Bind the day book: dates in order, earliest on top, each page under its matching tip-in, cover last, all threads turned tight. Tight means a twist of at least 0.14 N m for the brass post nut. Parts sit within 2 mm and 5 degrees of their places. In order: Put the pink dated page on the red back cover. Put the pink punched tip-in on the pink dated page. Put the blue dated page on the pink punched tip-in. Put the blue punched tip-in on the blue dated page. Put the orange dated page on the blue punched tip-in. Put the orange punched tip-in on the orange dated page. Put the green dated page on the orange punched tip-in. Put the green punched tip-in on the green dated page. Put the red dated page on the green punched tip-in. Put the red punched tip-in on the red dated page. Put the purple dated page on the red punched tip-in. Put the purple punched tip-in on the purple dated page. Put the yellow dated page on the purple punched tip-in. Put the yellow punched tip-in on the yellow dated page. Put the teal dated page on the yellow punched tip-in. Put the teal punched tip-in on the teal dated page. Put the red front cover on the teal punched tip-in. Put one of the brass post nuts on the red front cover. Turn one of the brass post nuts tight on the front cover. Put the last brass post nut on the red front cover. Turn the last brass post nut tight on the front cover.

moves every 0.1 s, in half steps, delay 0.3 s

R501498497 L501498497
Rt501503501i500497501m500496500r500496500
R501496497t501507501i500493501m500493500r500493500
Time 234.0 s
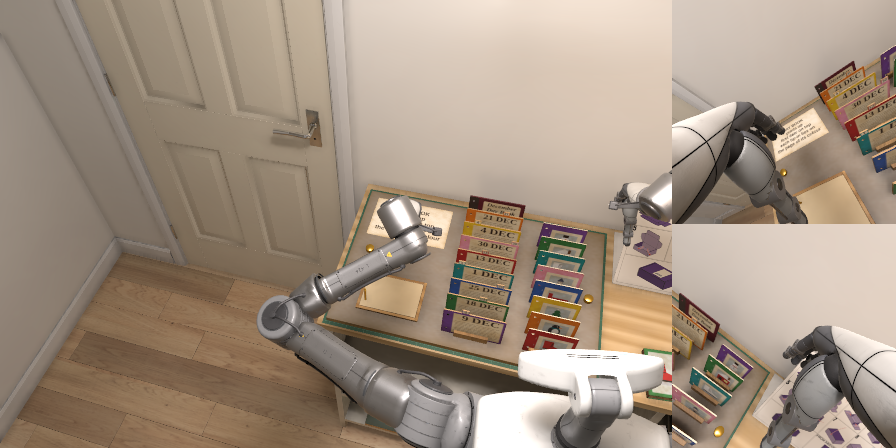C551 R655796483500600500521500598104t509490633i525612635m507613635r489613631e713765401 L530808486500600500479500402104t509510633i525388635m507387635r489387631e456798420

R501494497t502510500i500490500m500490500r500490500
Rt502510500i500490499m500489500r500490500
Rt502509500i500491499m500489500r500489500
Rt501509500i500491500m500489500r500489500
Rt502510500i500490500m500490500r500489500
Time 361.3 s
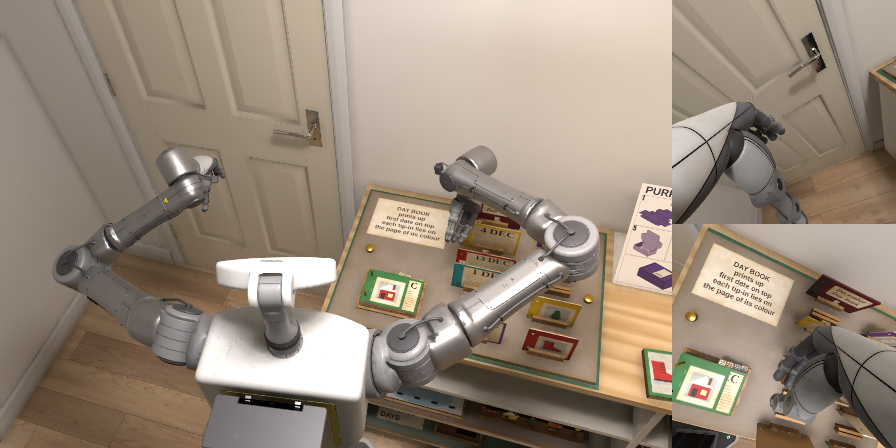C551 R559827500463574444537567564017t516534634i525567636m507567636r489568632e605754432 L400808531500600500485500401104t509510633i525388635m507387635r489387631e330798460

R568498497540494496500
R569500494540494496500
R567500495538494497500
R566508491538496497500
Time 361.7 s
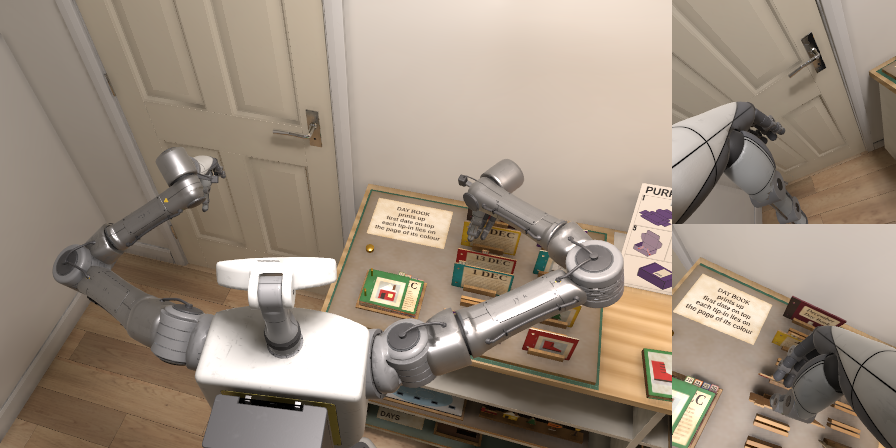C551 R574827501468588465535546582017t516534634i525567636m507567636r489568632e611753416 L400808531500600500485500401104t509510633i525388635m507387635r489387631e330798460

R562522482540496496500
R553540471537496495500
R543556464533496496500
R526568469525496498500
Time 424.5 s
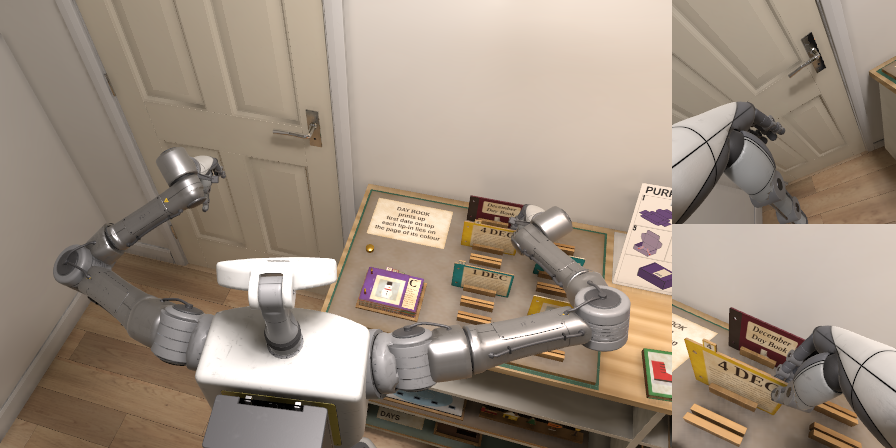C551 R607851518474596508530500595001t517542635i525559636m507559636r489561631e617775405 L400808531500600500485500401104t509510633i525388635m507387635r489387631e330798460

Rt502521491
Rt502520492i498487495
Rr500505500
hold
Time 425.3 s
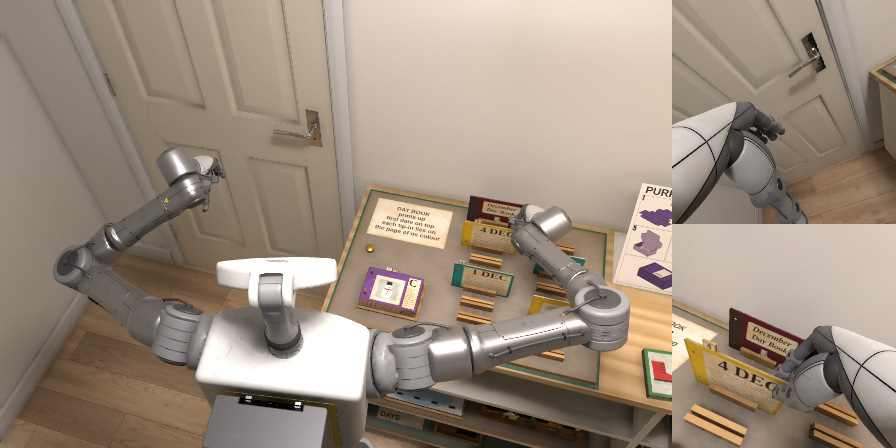C551 R607851518474596508530500595000t518544634i526558635m506559635r489558631e617775405 L400808531500600500485500401104t509510633i525388635m507387635r489387631e330798460

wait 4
R499482498
R497464499
R496436506492500501500
R492414517482502503500
R486398528472502506500
R482396534465502509500
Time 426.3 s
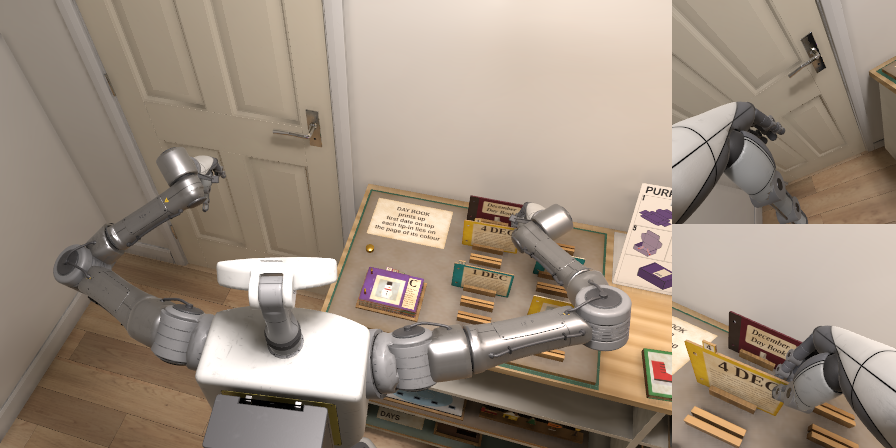C551 R607848518474596508530500595000t518544634i526558635m506559635r489557629e617774404 L400808531500600500485500401104t509510633i525388635m507387635r489387631e330798460

R478400534462502508500
R473408527462502508500e463476601
R459432511459504507500e460474589
R444458492459504507500
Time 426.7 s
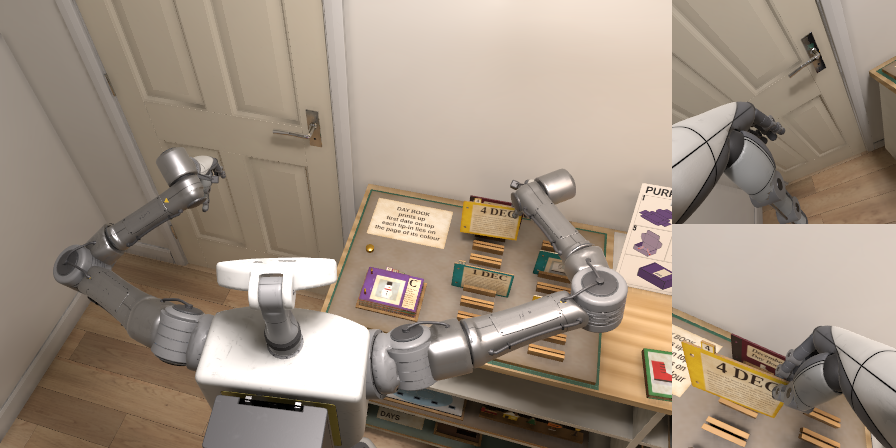C551 R605830523470595492531518593000t518544634i526558635m506559635r489557629e615768414 L400808531500600500485500401104t509510633i525388635m507387635r489387631e330798460

R430486474462502508500
R423504464462502508500
R421514458460504509500
R418516457460504509500
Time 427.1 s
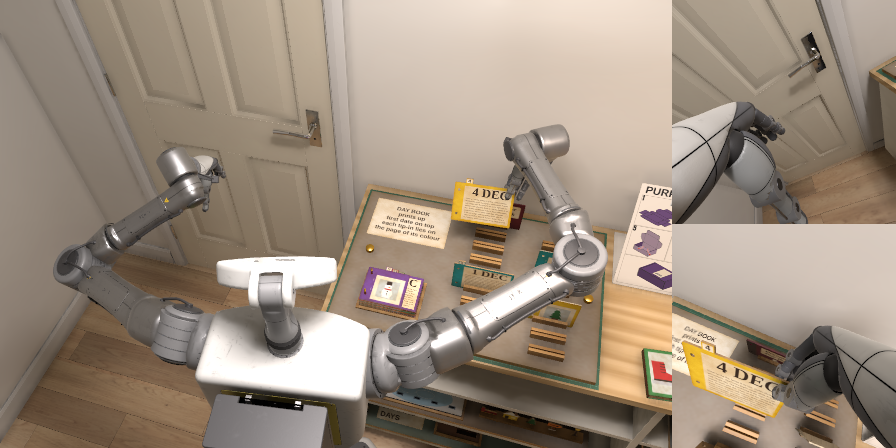C551 R597816524464587467532545584000t518544634i526558635m506559635r489557629e608763430 L400808531500600500485500401104t509510633i525388635m507387635r489387631e330798460

R417516455460504509500
R417516455459502507500
R417518455460504509500e475506539
R417518455460504509500
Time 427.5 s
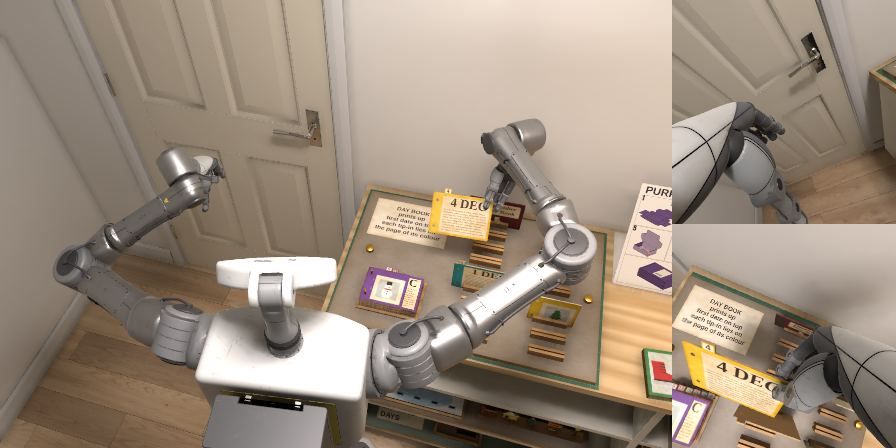C551 R581817516458573446530567568000t518544634i526558635m506559635r489557629e605763436 L400808531500600500485500401104t509510633i525388635m507387635r489387631e330798460

R417518455460504509500
R419520454462504508500
R424530456462504508500
R430542459460504509500
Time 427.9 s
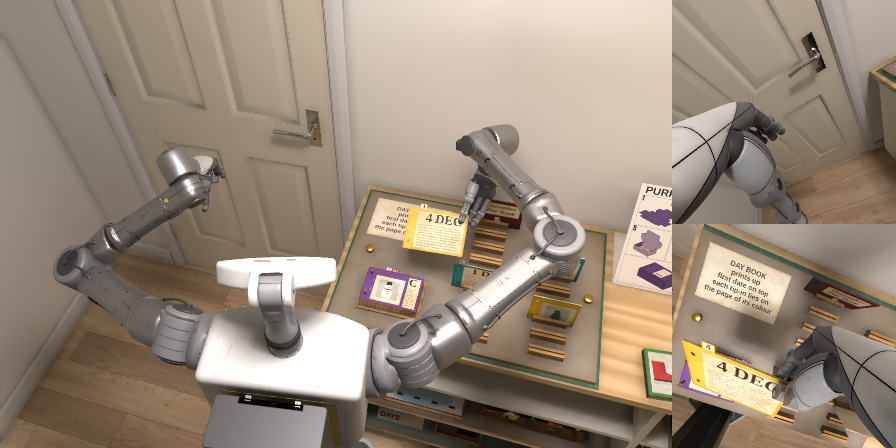C551 R566820507454556431528583549000t518544634i526558635m506559635r489557629e601764442 L400808531500600500485500401104t509510633i525388635m507387635r489387631e330798460

R438560462460504509500
R448576466462502508500
R462584473468502507500
R473582479475502507500
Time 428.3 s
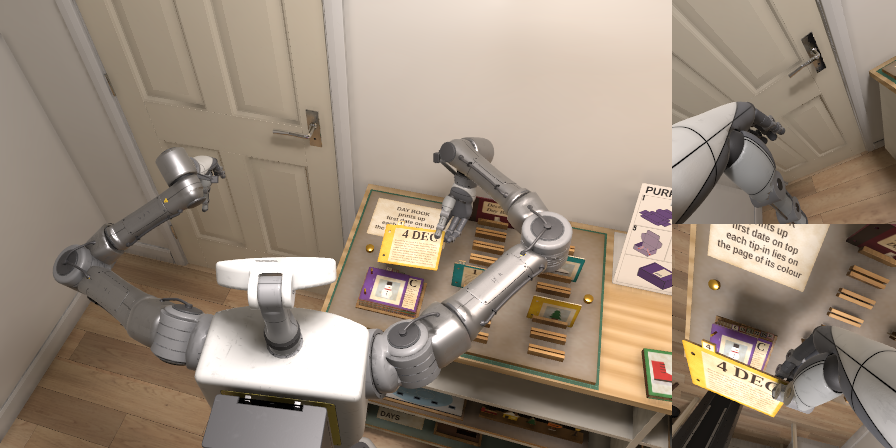C551 R548825497449530420524595520000t518544634i526558635m506559635r489557629e597769448 L400808531500600500485500401104t509510633i525388635m507387635r489387631e330798460

R485564487486502504500
R495542493
R500518496
R500506496500500500500
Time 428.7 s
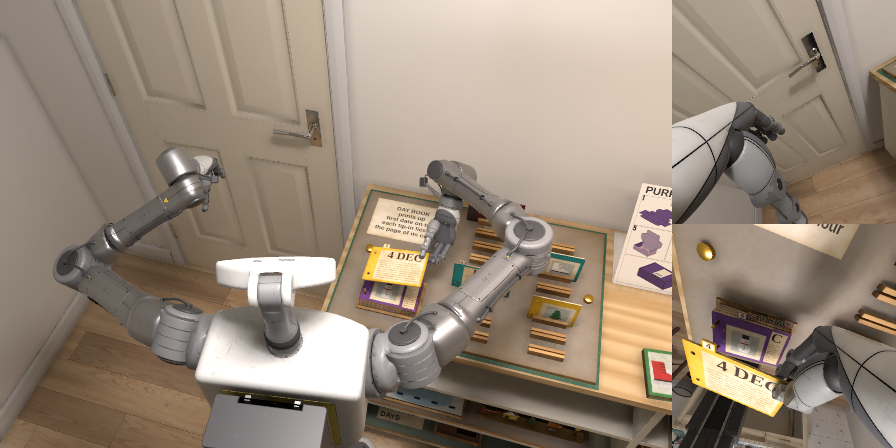C551 R539840491446507416519598497000t518544634i526558635m506559635r489557629e591782455 L400808531500600500485500401104t509510633i525388635m507387635r489387631e330798460

hold
hold
R493508499504500494500
R486516497509498490500
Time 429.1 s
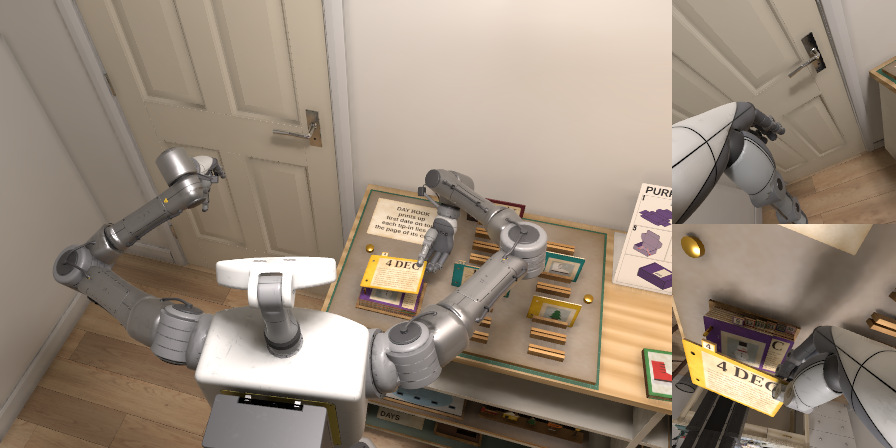C551 R539846491446505416518598494000t518544634i526558635m506559635r489557629e590786455 L400808531500600500485500401104t509510633i525388635m507387635r489387631e330798460

R488522498e491500508
R495522498
R499520498
R501516497
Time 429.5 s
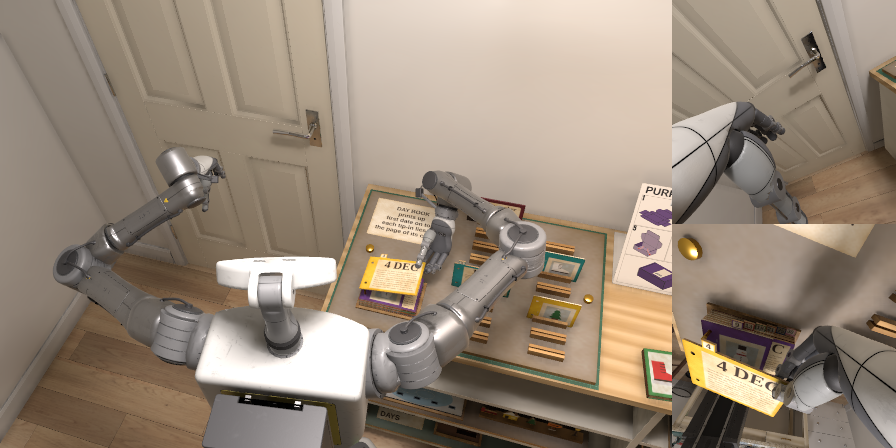C551 R537848491447509416522598497000t518544634i526558635m506559635r489557629e590786456 L400808531500600500485500401104t509510633i525388635m507387635r489387631e330798460

R503512497
R501510497
R499510498
R499510498
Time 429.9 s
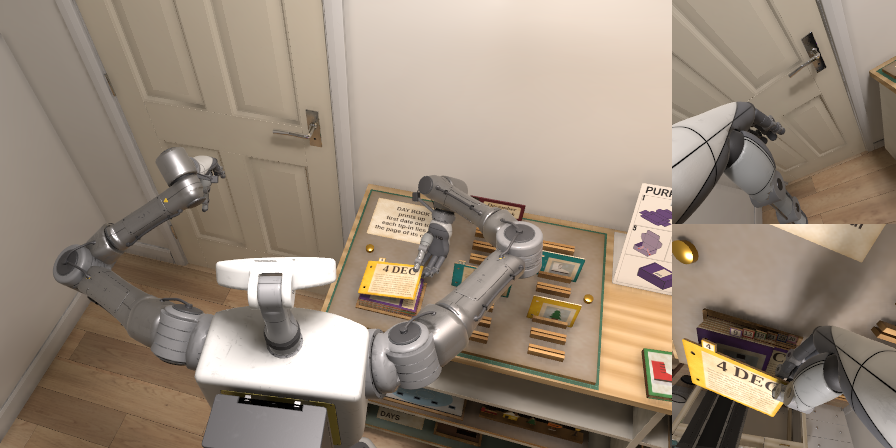C551 R537853491447510416523597498000t518544634i526558635m506559635r489557629e588788457 L400808531500600500485500401104t509510633i525388635m507387635r489387631e330798460

R499506498500500496500
R499502498499500492500
R497500499498500490500
R497500499496500491500
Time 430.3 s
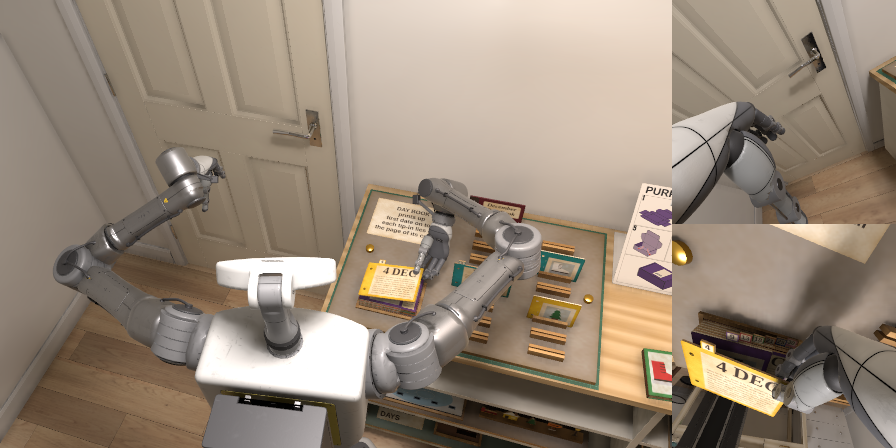C551 R537855491447510416523597498000t518544634i526558635m506559635r489557629e588789457 L400808531500600500485500401104t509510633i525388635m507387635r489387631e330798460

R497500497
hold
hold
R497498499
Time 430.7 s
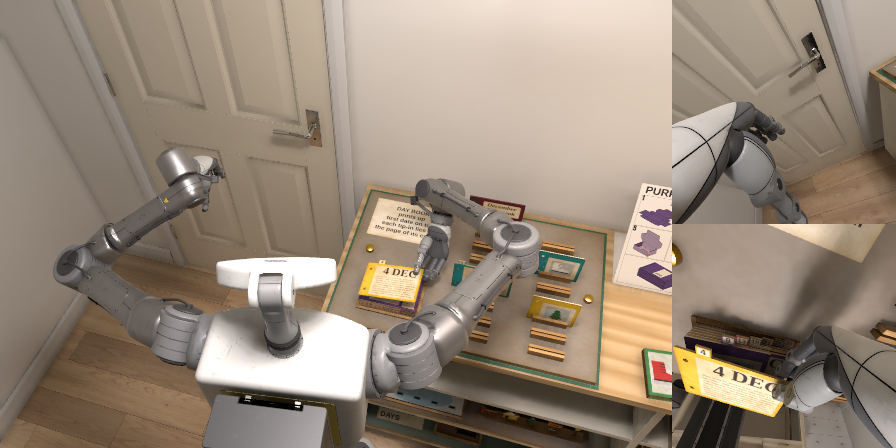C551 R537856491448512416529596496000t518544634i526557635m506560636r489557629e587789458 L400808531500600500485500401104t509510633i525388635m507387635r489387631e330798460

R497496499
R497486497
R497474497
R497464499
R499458498
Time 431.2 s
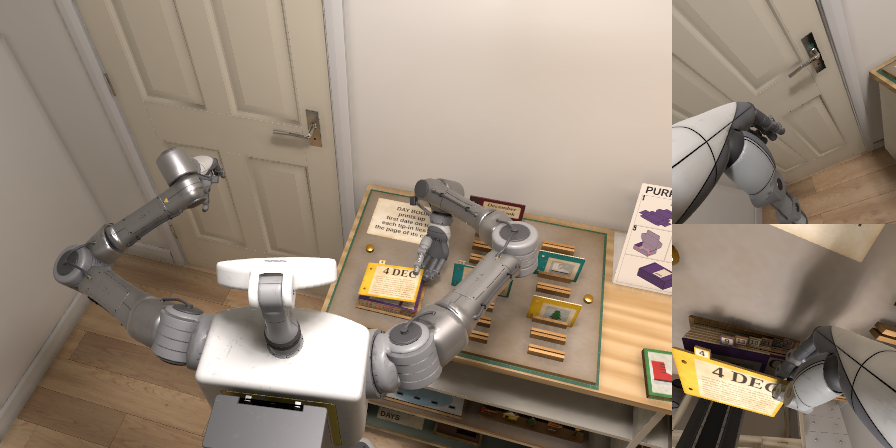C551 R537856491448512415529596496000t518544634i526557635m506560636r489557629e587789458 L400808531500600500485500401104t509510633i525388635m507387635r489387631e330798460

R501460497
R501466497
R501480497500500500500
hold
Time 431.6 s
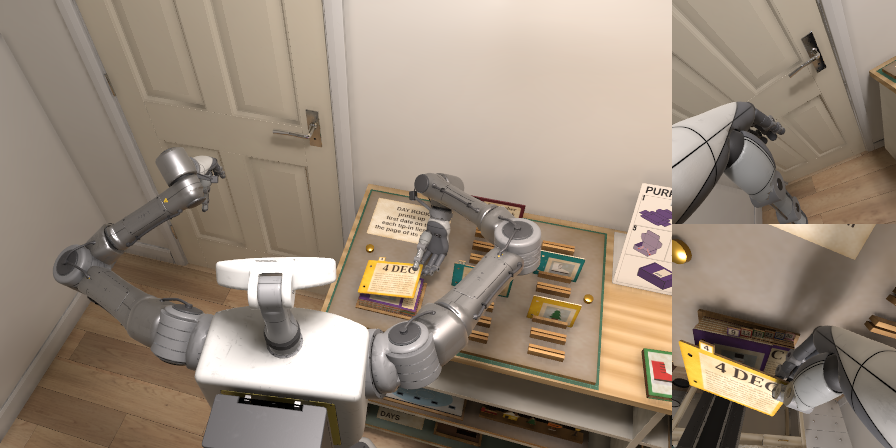C551 R536850491448512415529596496000t518544634i526557635m506559636r489557629e588785458 L399808531500600500485500401104t509510633i525388635m507387635r489387631e330798460

hold
hold
hold
R501498497
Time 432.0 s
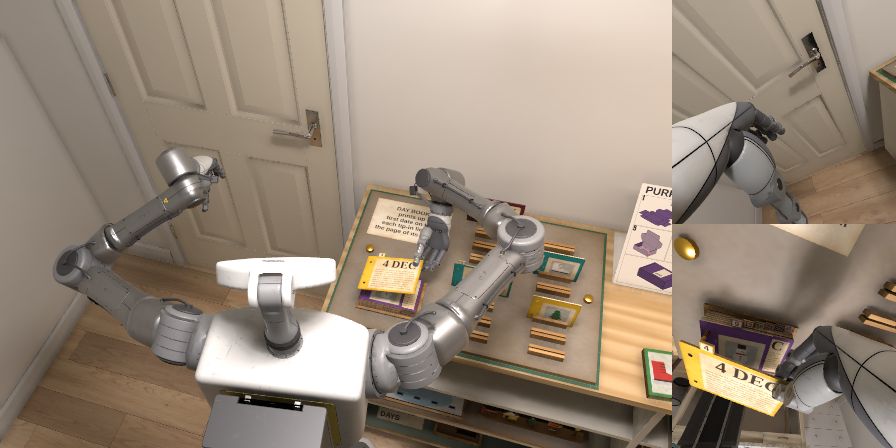C551 R536845491448513416530595496000t518544634i526557635m506559636r489557629e589783457 L399808531500600500485500401104t509510633i525388635m507387635r489387631e330798460

R503498497
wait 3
R501512497502500504500
R503526497501498508500
R503530497
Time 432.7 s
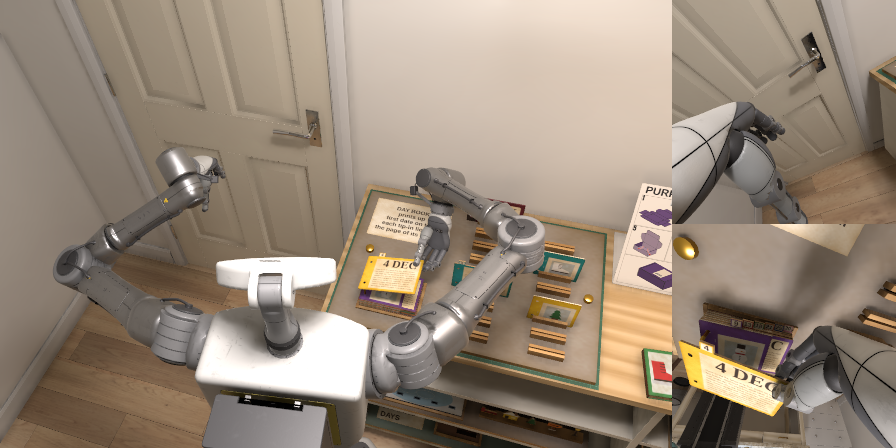C551 R537845491448512415529595496000t518544634i526557635m506559636r489557629e589783457 L400808531500600500485500401104t509510633i525388635m507387635r489387631e330798460

R503526497
R501520497
R500516496
R501512497
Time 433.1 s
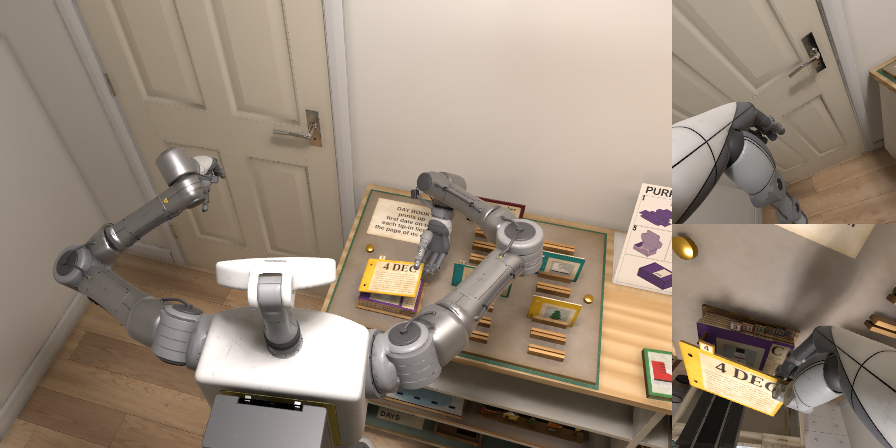C551 R537850491448511415526597496000t518544634i526557635m506559636r489557629e588786457 L400808531500600500485500401104t509510633i525388635m507387635r489387631e330798460

R501510497
R499510498
R499510498
R499506498501500497500
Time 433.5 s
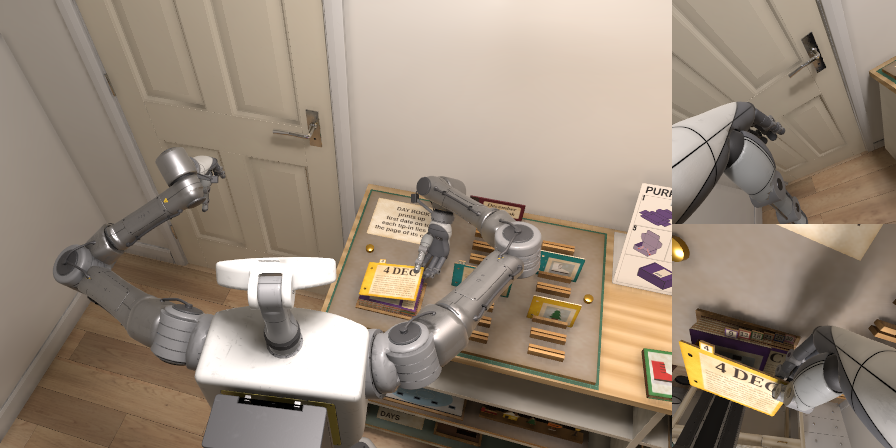C551 R537854491448511415526596496000t518544634i526557635m506559636r489557629e588788457 L399808531500600500485500401104t509510633i525388635m507387635r489387631e330798460

R499502498499500494500
R499500498498500490500
R499500498496500491500
R499500498
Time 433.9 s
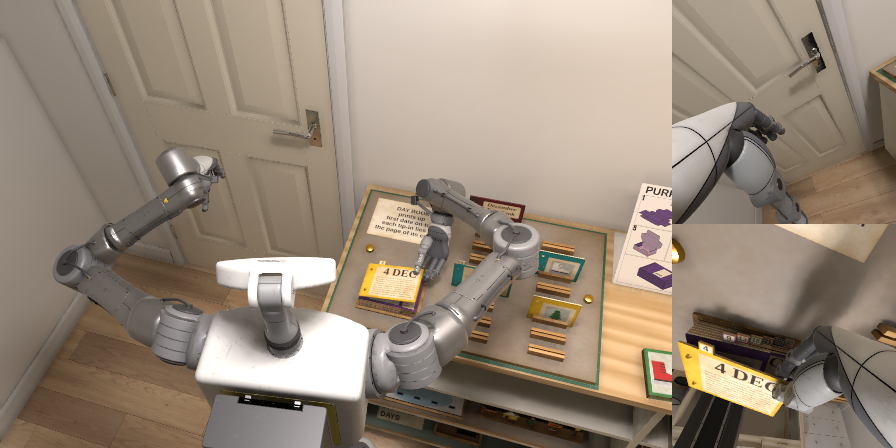C551 R537856491448511415526596497000t518544634i526557635m506559636r489557629e587790458 L399808531500600500485500401104t509510633i525388635m507387635r489387631e330798460

R499500498499500498500
hold
hold
Rt500499499i500505500m500502500
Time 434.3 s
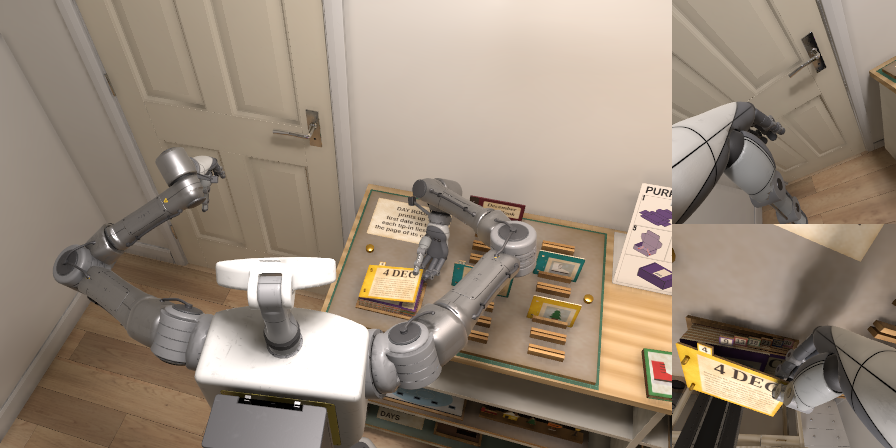C551 R537856491449512415532595495000t518544634i526557635m506559636r489557629e586789459 L399808531500600500485500401104t509510633i525388635m507387635r489387631e330798460

Rt499492500i499505501m500503500
R501498497m500503500
Rt498490500i500505500
Rt499496501i501502500m500499500
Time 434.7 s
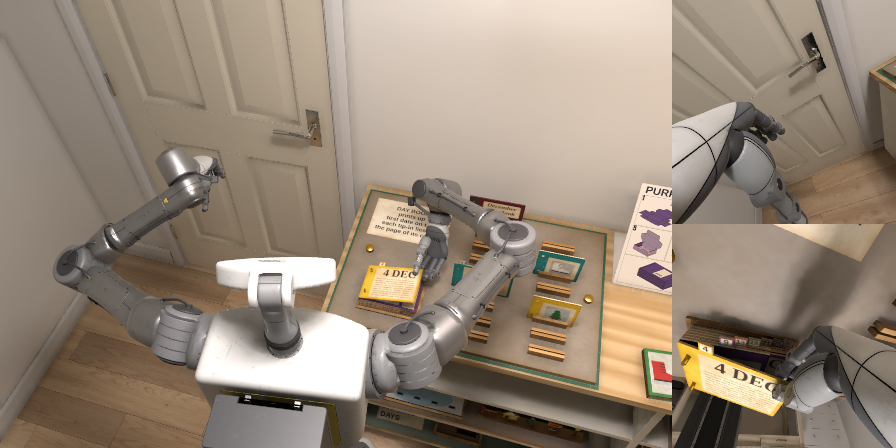C551 R537856491449513415532595495000t517544634i526558635m506560636r489557629e586789459 L399808531500600500485500401104t509510633i525388635m507387635r489387631e330798460

Rt500500501i501500500m500498500
hold
hold
Rt500501500
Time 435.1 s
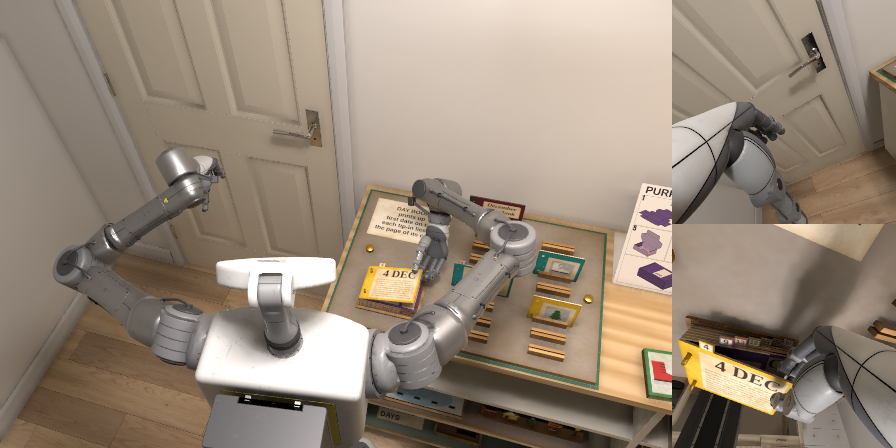C551 R537856491449513415532595495013t516534634i525564636m506563636r489557629e586789459 L399808531500600500485500401104t509510633i525388635m507387635r489387631e330798460

Rt500501500
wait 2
R510498509t500499499i499502499m500504499r500509502
R520494520t500497499i499504499m500506499r500511502
R534482533t500497500e476486521
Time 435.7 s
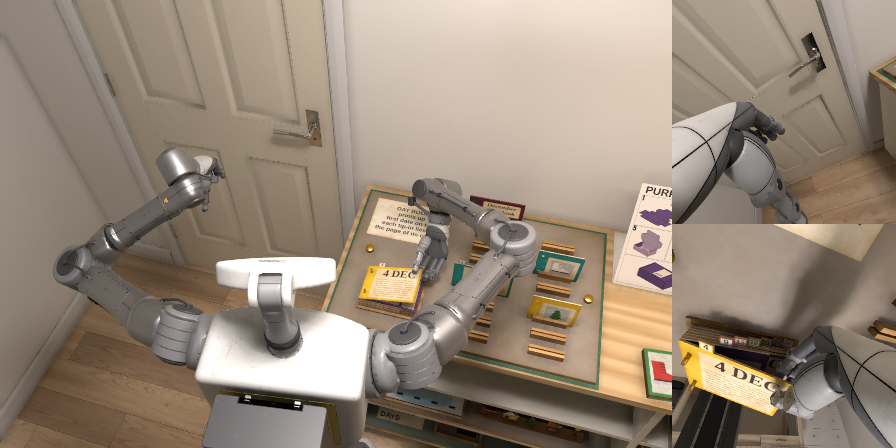C551 R537856491449513415532595495009t516537635i526563636m506561636r489557629e586789459 L399808531500600500485500401104t509510633i525388635m507387635r489387631e330798460

R541466539504500498500e473464529
R531438526516498497500e502438506
R516418506529496496500
R511410491535494496500
